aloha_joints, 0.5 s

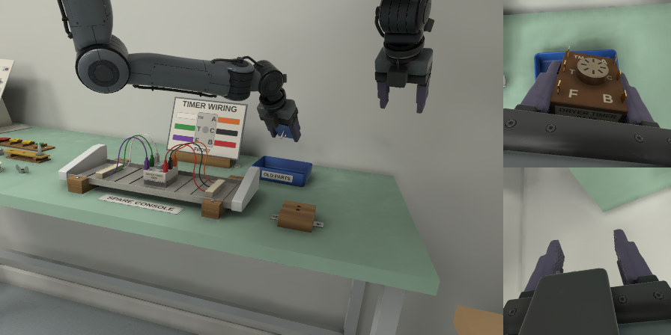R joints 101 45 -128 129 -60 -50 -2, 460 -244 245, 61 -11 -79, 18 98 0, 64. L joints 18 14 -47 89 8 -59 -145, 574 49 113, 66 -9 -75, -14 -99 0, 62. Torso joints 623. Base. Camera -361 -261 309, 88 38 -30, 42 -90 7
[0.317, 0.244, -0.813, 1.554, 0.139, -1.030, -2.536, 0.66, 1.765, 0.785, -2.229, 2.253, -1.054, -0.871, -0.036, 0.69, 0.623, 0.000, 0.000, 0.000]

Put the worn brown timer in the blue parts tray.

[0.349, 0.187, -0.833, 1.317, 0.146, -0.848, -2.523, 0.55, 1.766, 0.786, -2.228, 2.253, -1.053, -0.870, -0.038, 0.69, 0.623, 0.000, 0.000, 0.000]
